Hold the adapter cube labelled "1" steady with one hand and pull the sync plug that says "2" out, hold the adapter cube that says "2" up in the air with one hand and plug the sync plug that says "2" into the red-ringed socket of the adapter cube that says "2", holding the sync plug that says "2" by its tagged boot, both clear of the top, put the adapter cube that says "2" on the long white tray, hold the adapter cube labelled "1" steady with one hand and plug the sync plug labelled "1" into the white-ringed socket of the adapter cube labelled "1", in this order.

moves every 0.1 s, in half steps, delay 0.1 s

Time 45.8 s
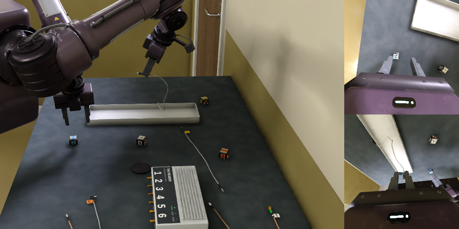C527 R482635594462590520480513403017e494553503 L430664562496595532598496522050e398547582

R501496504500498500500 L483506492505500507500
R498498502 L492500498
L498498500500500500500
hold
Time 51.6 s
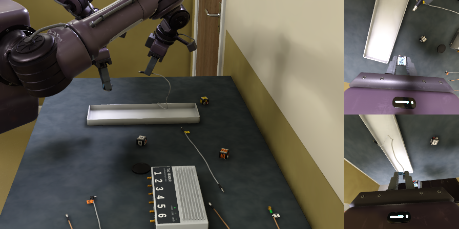C527 R483635595461590520481513403017e493553504 L453645588522597490530484406024e368546598

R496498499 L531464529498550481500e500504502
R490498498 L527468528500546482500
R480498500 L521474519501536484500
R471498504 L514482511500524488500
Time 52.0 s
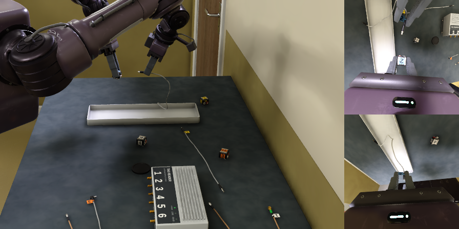C527 R482635595461590520481513403017e493553504 L460638595530593478491480402024e366546598

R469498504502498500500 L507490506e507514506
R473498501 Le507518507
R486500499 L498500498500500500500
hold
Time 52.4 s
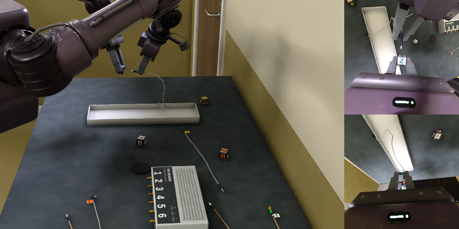C527 R476635597461590520482514403017e493553505 L462635597532591475479481404024e366548599

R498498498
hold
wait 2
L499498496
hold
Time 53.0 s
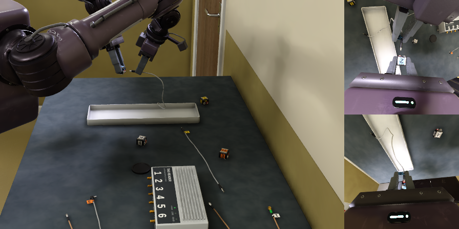C527 R476635597461590520482514403017e493553505 L462635597532591475479481404024e366548599

hold
hold
R496500497502500502500
R495502497501500506500
R490506498502502511500
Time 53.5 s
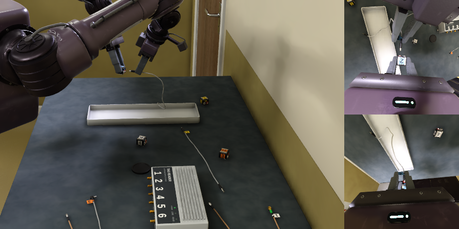C527 R475635597460589520482514403017e493554505 L462635596532591475479481404024e366548599

R488508500503502513500
R490506498504500511500
R492502498502500509500
hold
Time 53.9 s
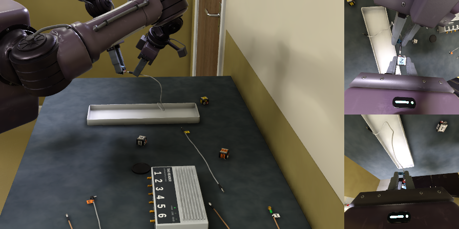C527 R474637597453585522480514403017e495557504 L462635596532591475479481404024e366548599

hold
hold
R496498497
R496498497
R494498499
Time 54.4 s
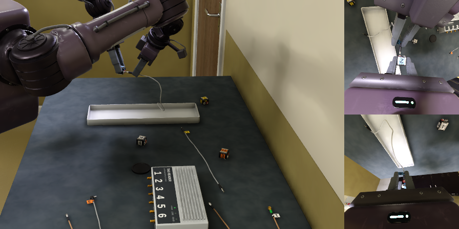C527 R473637597452585522480514403017e496558504 L462635596532591475479481404024e366548599

R490496500502500502500
R486496499 L498496498500502500500
R484496501 L501498496
R482496500
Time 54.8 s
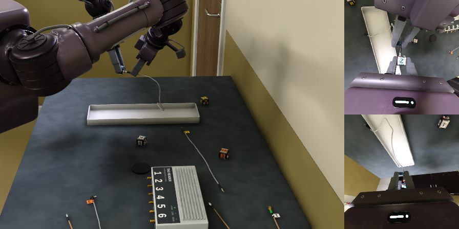C527 R472637598451584523479514403017e496558504 L462635597531592475479481404024e366548599

R479496502
R479496502
hold
R490496498
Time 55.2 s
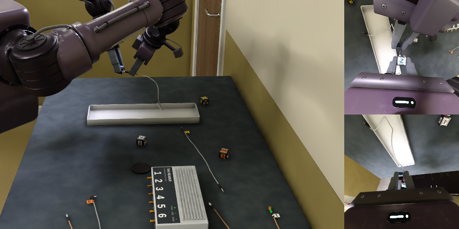C527 R470637598452585523479514403017e495558504 L461635597531592475479481404024e366548599

R496498497
R503498496
R505500495
hold
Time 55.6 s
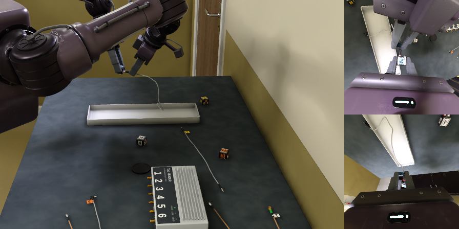C527 R471636598451584523480514403017e496558504 L462635597531592475479481404024e366548599

R501500496500500500500
hold
hold
R500498498500500500515
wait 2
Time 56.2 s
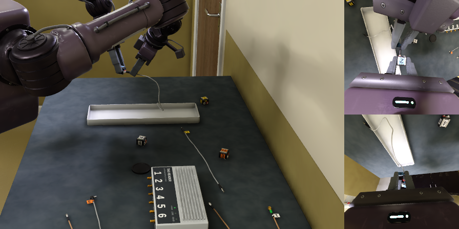C527 R471637598451584522480514403017e496558504 L462635596532591475478481404024e366548599

L496498497
hold
hold
R503494495
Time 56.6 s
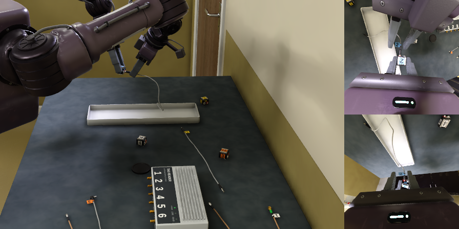C527 R472637598451584523480514403032e496558504 L462635596532591475478481404024e366548599

R514484491
R523474486 L498508502502496498500
R530466484 L494524511505490497500
R525470487 L488546520506484493500
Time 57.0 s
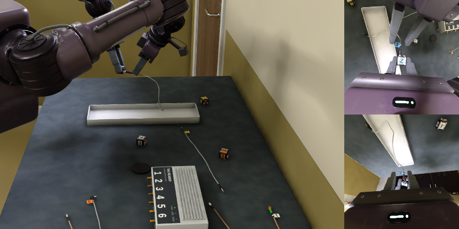C527 R475634597451584523480514403032e496557502 L462636597532591476479482404024e366548599

R514482493 L483570531506478489500
R505494497 L476584538511474488500e464566527
L472584539517472487500
L473570533518476491500
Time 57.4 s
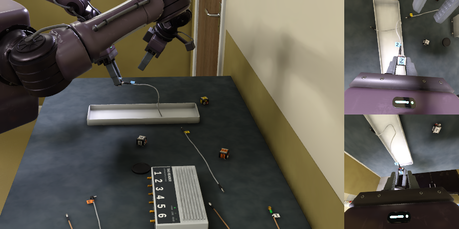C527 R479629595451584523480514403032e496555501 L459650603541590486494488401024e360558604

L479546522515484495500
L488524510509490498500
L496510501504496499500
hold
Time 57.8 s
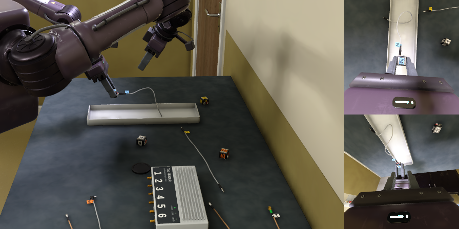C527 R478630595451584523480514403032e496555501 L454662609546589502507498400024e355564606

L498498498
hold
R499498496
hold
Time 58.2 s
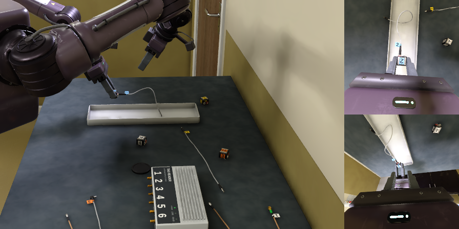C527 R479630595451584523480514403032e496555501 L454662609546589502507499400024e355564606

hold
hold
hold
hold
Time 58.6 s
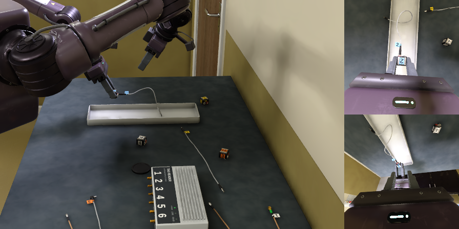C527 R479630595451584523480514403032e496555501 L454662609546589502507499400024e355564606

hold
L495506495500498500500
L489518494e495526505
L479536492500496500500e486540507
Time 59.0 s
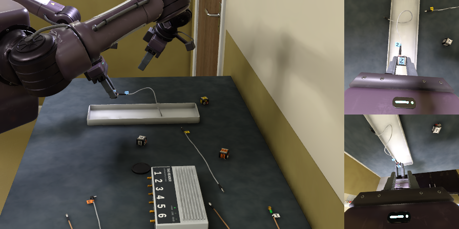C527 R479630595451584523480514403032e496555501 L454663609546589502507499400024e355565606

L469550490500494500500
L469552490e483546505
L473550490500496500500
L481540492
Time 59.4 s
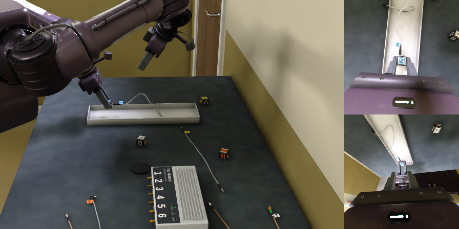C527 R479630595451584523480514403032e496555501 L449673607546589504510499401024e351573607

L491528494500498500500
L497516495
L498508498
hold
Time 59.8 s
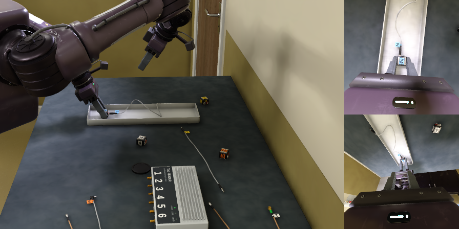C527 R479630595451584523480514403032e496555501 L446680606546589504512498401024e350578607

hold
L500500498500500500518
hold
hold
hold
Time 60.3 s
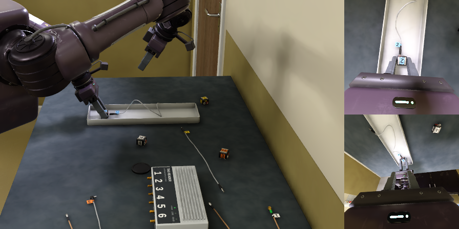C527 R479630595451584523480514403032e496555501 L446680607546589504512498401035e350578607

hold
hold
L496488497
L492474498
R503502495498504498500 L488460498
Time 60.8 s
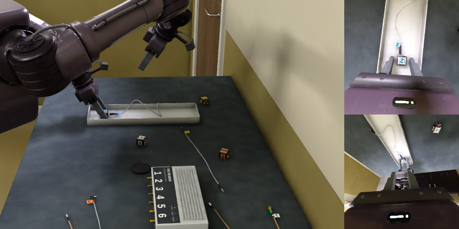C527 R479630595451584523480514403032e496555501 L446679606546589504512498401042e350577607

R510506490493510496500 L485448495
R522512480487520495500 L487450495
R536520473479534492500 L490466498
R548528467476544489500e498496502 L496482497
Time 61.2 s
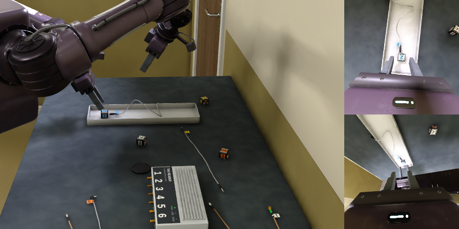C527 R481631593455586522472509404032e497554500 L443670606546588504512498401042e344573607

R552532466474548487500 L500490498
R554540468476550487503 L500494498
R557554473478550487500 L498496498
R561568480480550486507
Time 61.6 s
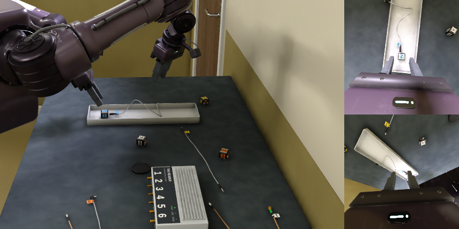C527 R492639587470594518440496420032e498554499 L443667606546589504512498401042e343572607

R564580487483552484500
R563586491485550485500 L500498498
R561584492487548485500
R551568492491540486500
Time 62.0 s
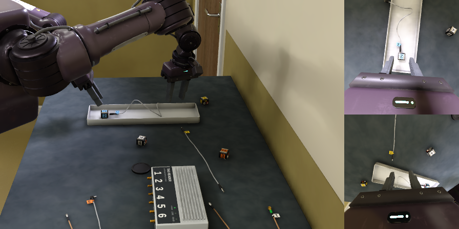C527 R506656584486598513414495449039e498564504 L443667606546589504512498401042e343572606

R534546495496528489500
R517526495499516494500
hold
R501500496500502498500
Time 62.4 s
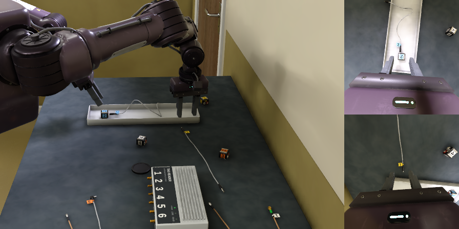C527 R515667584496599510405500470039e496571507 L443667606546589504512498401042e343572606

hold
R498498498500500500500
hold
hold
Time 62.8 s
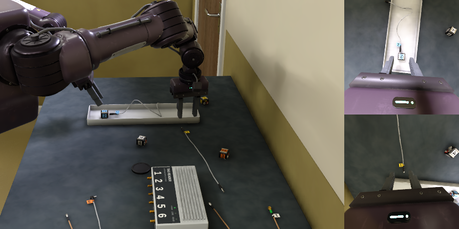C527 R515668584497599510404500471039e496571508 L443667606546589504512498401042e343572606

R499506496
R499514496500500500495
R499528494
R499538494500500500491
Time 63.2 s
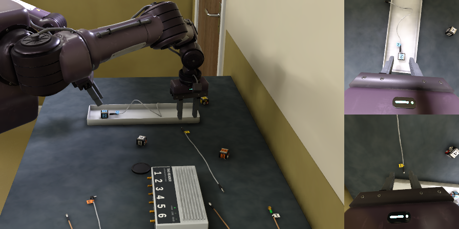C527 R515669584497599510404500471039e496572508 L443667606546589504512498401042e343572606

R499544494
R499542496
R497536495
R499524496
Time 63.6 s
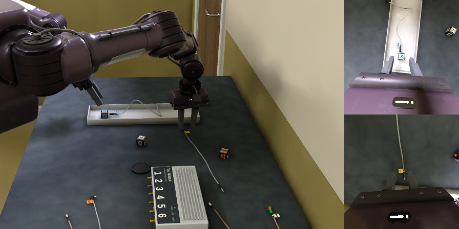C527 R515679583497599510404500471030e495578509 L443667606546589504512498401042e343572606

R499514496
R499506496
hold
hold
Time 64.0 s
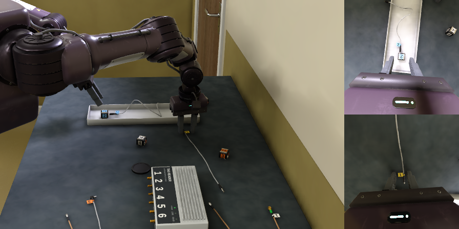C527 R515683583497599510404500471030e495581510 L443667606546589504512498401042e343572606

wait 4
R501498496500500500470
hold
hold
hold
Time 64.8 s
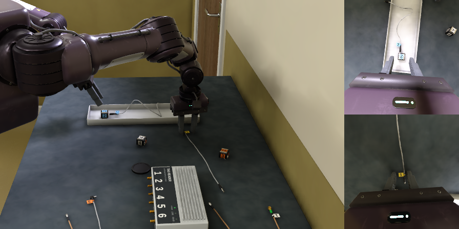C527 R515683583497599510404500471030e494581510 L443667606546589504512498401042e343572606

hold
hold
hold
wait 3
R499488496
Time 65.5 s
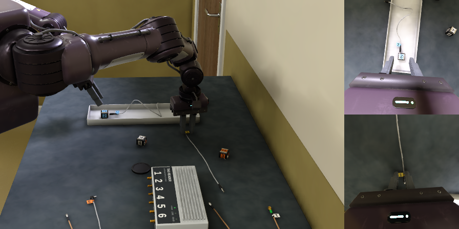C527 R515683583497599510404500471017e494581510 L443667606546589504512498401042e343572606

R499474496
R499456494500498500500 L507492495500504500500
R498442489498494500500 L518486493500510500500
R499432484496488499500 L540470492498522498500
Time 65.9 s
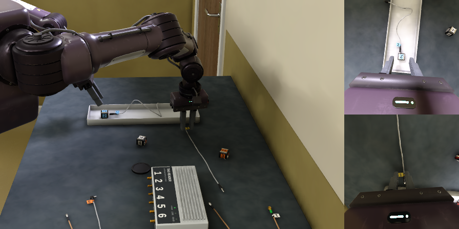C527 R515678583497599510405500470017e496578509 L443667606546589504511498401042e343572607

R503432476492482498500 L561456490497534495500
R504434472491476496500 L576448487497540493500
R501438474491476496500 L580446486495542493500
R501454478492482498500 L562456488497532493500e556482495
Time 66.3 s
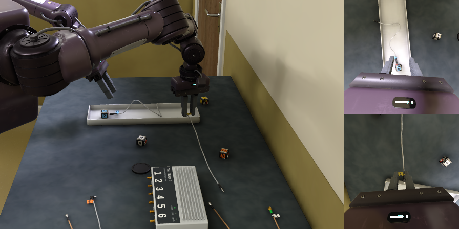C527 R516663579498600505409500458017e496568506 L456658604548587491488497401042e352569607

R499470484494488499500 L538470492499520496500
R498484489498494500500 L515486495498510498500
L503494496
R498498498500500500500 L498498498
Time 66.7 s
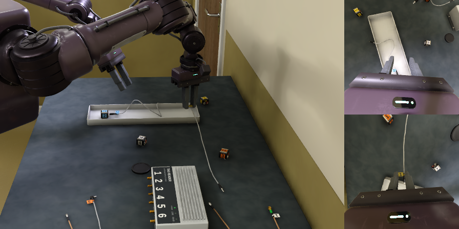C527 R516656576499600501414500449017e496562505 L465652603548585481471495405042e360566606

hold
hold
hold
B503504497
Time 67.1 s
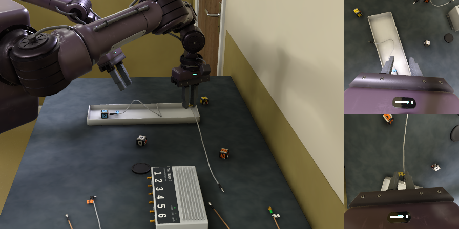C527 R516656576499600501414499449017e496562506 L465652603549585481471495405042e360566606

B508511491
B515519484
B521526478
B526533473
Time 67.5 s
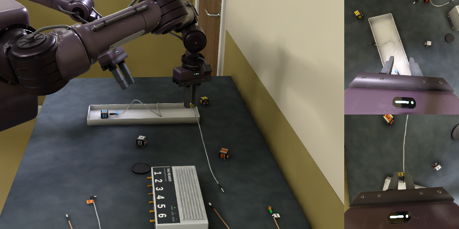C527 R517655577499600501413500451017e495563508 L468651605548585480468495405042e362566612

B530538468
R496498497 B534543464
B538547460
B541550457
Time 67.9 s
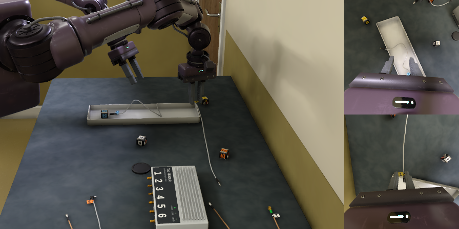C527 R522656585499600501408500460017e493563518 L475652618546585475459495409042e371566634

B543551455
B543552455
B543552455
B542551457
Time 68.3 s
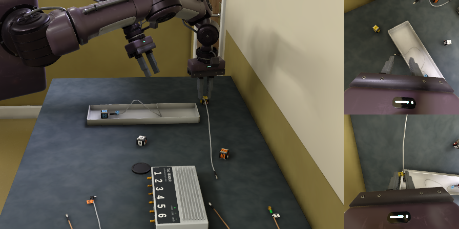C527 R530656595499600501404499473017e492563532 L488652634542585469447495415042e387566663

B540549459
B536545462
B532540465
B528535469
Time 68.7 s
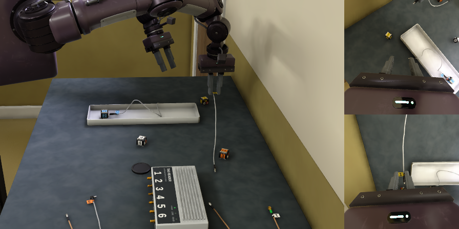C527 R539656603499600501401499485017e493562545 L502652647538585464437495423042e405566689

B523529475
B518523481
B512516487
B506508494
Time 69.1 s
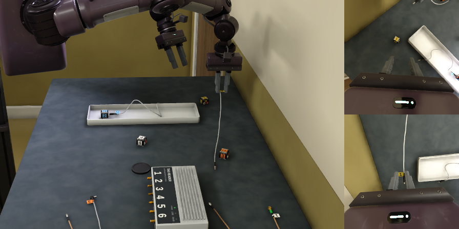C527 R545656607499600501400499493017e495562552 L511652653535585461431495428042e418566703

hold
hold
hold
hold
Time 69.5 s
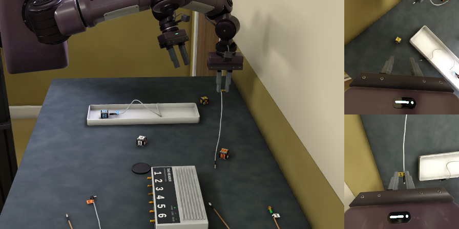C527 R545656607500600501400500494017e495562553 L512652654534585461430495429042e420566705

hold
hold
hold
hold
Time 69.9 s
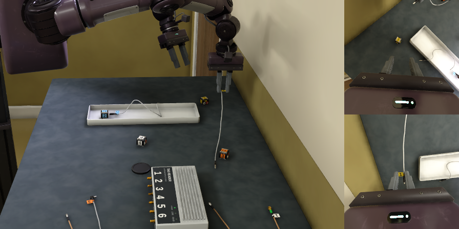C527 R545656607499600501400499494017e495563554 L513652654534585460430495429042e420566705

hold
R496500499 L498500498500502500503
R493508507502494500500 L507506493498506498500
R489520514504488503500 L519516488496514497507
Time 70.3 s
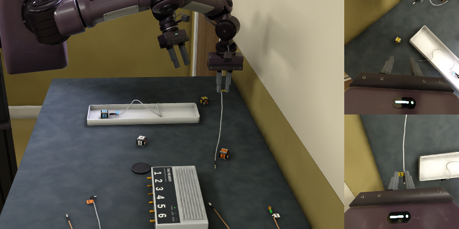C527 R545656607499600501400500494017e495563554 L513652654534585460430495429042e420566705

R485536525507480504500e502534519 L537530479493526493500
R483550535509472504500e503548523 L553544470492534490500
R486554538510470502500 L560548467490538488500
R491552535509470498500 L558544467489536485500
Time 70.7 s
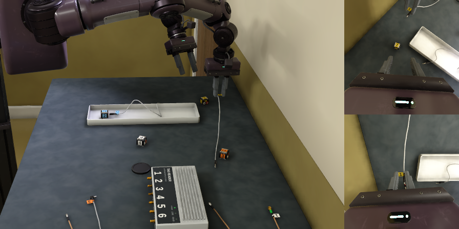C527 R542663613496600506402498479017e496568556 L520658650530582451418495443049e429571700

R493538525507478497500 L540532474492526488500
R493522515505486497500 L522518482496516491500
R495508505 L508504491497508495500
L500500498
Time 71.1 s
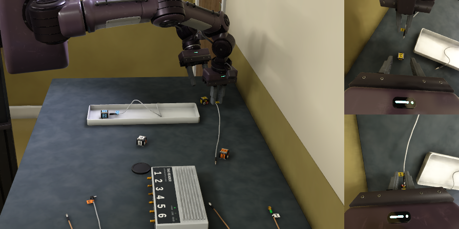C527 R542673619496599510407500463017e495574560 L531666645525576440408500461049e439579689

R496498497500500500500
hold
hold
hold
R496504501498498500500 L497506495
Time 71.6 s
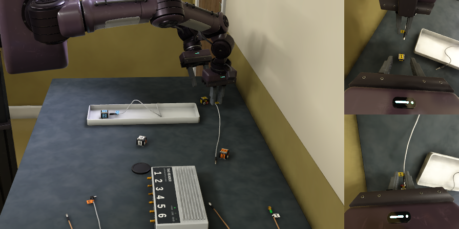C527 R542673619496599510408500462017e495574560 L531666644524575439407500462049e440580689

R494510507496498499500 L500514492500500498494
R491518514496498499500 L502528488
R490522520495498497500 L503540484500500500489
R488520520e486534540 L504544480
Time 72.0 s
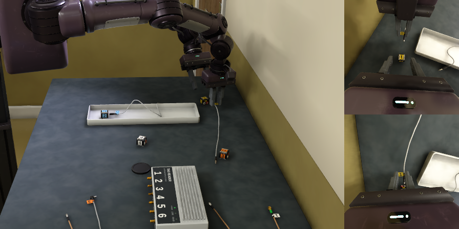C527 R541675621496600508408500461017e494576564 L532670643525575439407500462049e441583687

R489514516e489530532 L506542483502498500489
R492508511e489520524 L503532484
R493502505500498500500 L500518488
R494498501 L499508496
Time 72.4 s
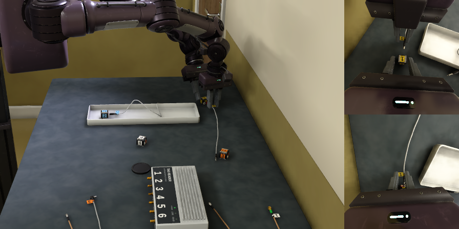C527 R540679626497600506408500460017e492581570 L533679639525576440408500462036e444589682

L498500500
hold
hold
L496498499500500500463
hold
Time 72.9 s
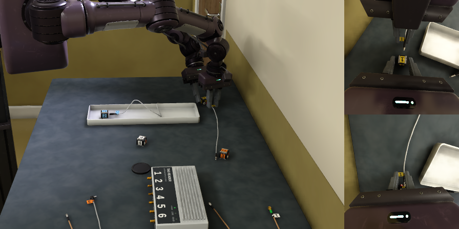C527 R539679626497600506409500459017e492581570 L534680639525576440408500462036e444590681

hold
hold
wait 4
R494500499
R494504501
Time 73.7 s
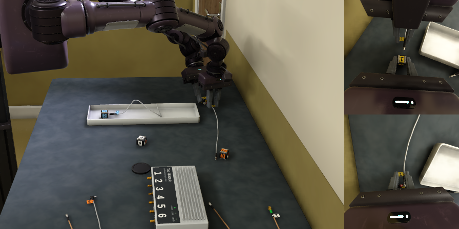C527 R539679626497600506409500459017e492581570 L533680639525576440408500462024e444590681

R491508504
R491510506
R491508504
R493504503502500500500
